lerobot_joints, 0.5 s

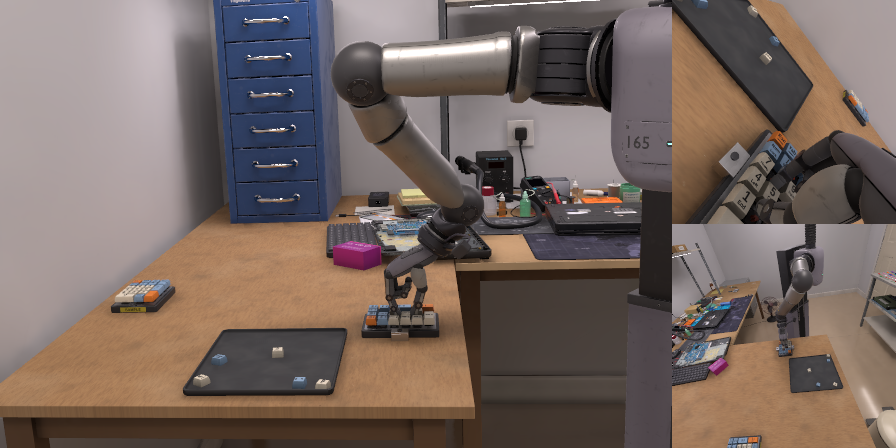R joints 98 47 -38 130 -26 77 26, 129 -424 35, 0 0 -100, 65 -76 0, 5, tips 13 26 104, 14 51 105, 5 37 59, -8 34 52. Torso joints 806. Base. Camera 1040 461 464, -64 -74 -21, -75 66 -5
{"j1.pos": 98.5, "j2.pos": 46.8, "j3.pos": -38.3, "j4.pos": 130.0, "j5.pos": -26.1, "j6.pos": 76.6, "j7.pos": 26.3, "grip.pos": 6, "thumb_x.pos": 12.7, "thumb_y.pos": 25.9, "thumb_z.pos": 104.4, "index_x.pos": 13.5, "index_y.pos": 50.8, "index_z.pos": 105.5, "middle_x.pos": 5.4, "middle_y.pos": 36.6, "middle_z.pos": 59.1, "ring_x.pos": -8.1, "ring_y.pos": 34.0, "ring_z.pos": 52.2, "t1.pos": 806.0, "forward.pos": 0.0, "left.pos": 0.0, "turn_left.pos": 0.0}

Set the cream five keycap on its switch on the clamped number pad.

{"j1.pos": 100.2, "j2.pos": 44.9, "j3.pos": -41.4, "j4.pos": 131.9, "j5.pos": -27.8, "j6.pos": 77.4, "j7.pos": 27.4, "grip.pos": 14, "thumb_x.pos": 12.7, "thumb_y.pos": 21.3, "thumb_z.pos": 104.5, "index_x.pos": 13.4, "index_y.pos": 55.4, "index_z.pos": 105.7, "middle_x.pos": 5.4, "middle_y.pos": 36.6, "middle_z.pos": 59.0, "ring_x.pos": -8.1, "ring_y.pos": 34.0, "ring_z.pos": 52.1, "t1.pos": 806.1, "forward.pos": 0.0, "left.pos": 0.0, "turn_left.pos": 0.0}
